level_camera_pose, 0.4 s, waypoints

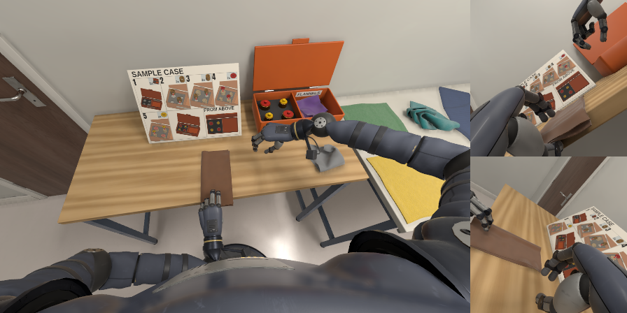R 99 563 383, -30 95 6, -93 -31 20, 26, tips 15 26 124, 24 67 125, 7 67 125, -10 40 66, -21 39 60. L -70 667 226, -8 58 81, 5 82 -57, 36, tips 15 -21 124, 23 -72 125, 6 -72 125, -10 -40 66, -21 -39 59. Base. Head -8 58. Camera 1526, 0 85 53, 100 0 0
R525641346470595506407469520026t500500500i500500500m500500500r500500500l500500500 L483667307492558581505582443036t500500500i500500500m500500500r500500500l500500500 B500500500 E500500

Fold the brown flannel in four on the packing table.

Rl500501500 L482667306492558581506582443028t500496500i500504500m500505500
